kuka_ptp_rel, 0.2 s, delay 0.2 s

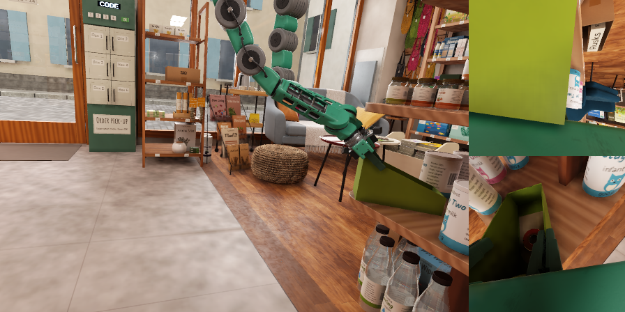R joints -40 26 -10 50 138 23 39, 539 154 132, 71 33 -63, 42 -91 0, 2. L joints -5 -7 -2 83 135 46 -143, 498 275 122, 63 29 -72, -42 91 0, 2. Torso joints 197. Base. Camera 788 -924 380, -65 72 -24, 72 68 8

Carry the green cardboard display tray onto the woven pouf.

R: PTP_REL {A1 -0.58, A2 -5.17, A3 1.65, A4 6.65, A5 2.41, A6 3.41, A7 -4.22}
R: GRIP(0.4)
L: PTP_REL {A1 -1.15, A2 -3.02, A3 0.78, A4 3.55, A5 -0.43, A6 2.01, A7 -0.23}
L: GRIP(0.3)
